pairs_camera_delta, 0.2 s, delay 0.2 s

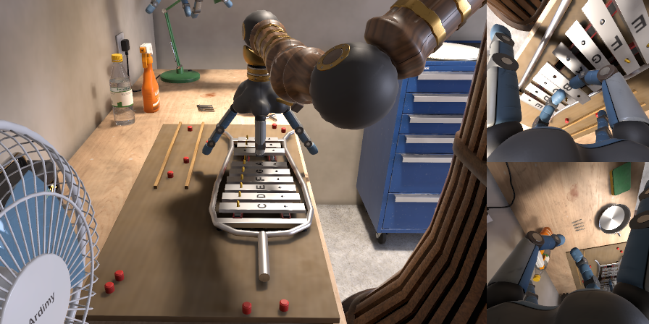R -173 -496 1433, 0 90 44, 53 38 -76, 23, tips 0 -21 179, 146 0 158, 0 21 179, -144 0 159. L 39 -26 1040, 0 89 46, -1 46 -89, 18, tips 0 18 163, 129 0 171, 0 -20 164, -126 0 173. Base. Camera 499, 0 -90 -44

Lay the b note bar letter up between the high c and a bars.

R: position x=+0 y=+0 z=+1 thumb thumb_x=+0 thumb_y=+0 thumb_z=+0 index index_x=+0 index_y=+0 index_z=+0 middle middle_x=+0 middle_y=+0 middle_z=+0 ring ring_x=-2 ring_y=+0 ring_z=-2 | L: position x=+1 y=+10 z=+6 rotation rx=+0.0 ry=+0.0 rz=+0.0 grip=-15 thumb thumb_x=+0 thumb_y=-17 thumb_z=-15 index index_x=+0 index_y=+0 index_z=+0 middle middle_x=+0 middle_y=+27 middle_z=-23 ring ring_x=+6 ring_y=+0 ring_z=+3 | base forward=+0 left=+0 turn_left=+0.0
